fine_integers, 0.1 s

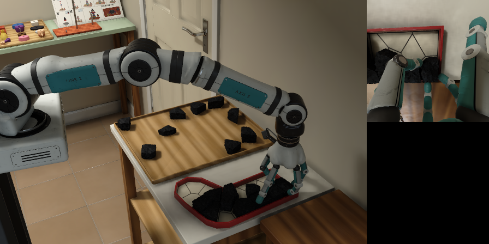R 749 -247 38, 0 0 -100, 72 -69 0, 51, tips 0 -32 147, 109 -36 133, 20 27 146, -20 28 146, -109 -36 133. Base. Camera 217 -1089 849, 23 82 -52, 96 -29 -3
74943,-24659,3849,28910,12269,22,5072,0,-3225,14659,10887,-3567,13284,1951,2722,14628,-2018,2779,14621,-10916,-3582,13256,0,0,0

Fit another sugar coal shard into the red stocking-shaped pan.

74855,-24674,3736,28911,12269,23,4843,0,-3125,14659,10908,-3581,13279,1951,2622,14628,-1922,2680,14649,-10916,-3589,13274,-17,-24,-1
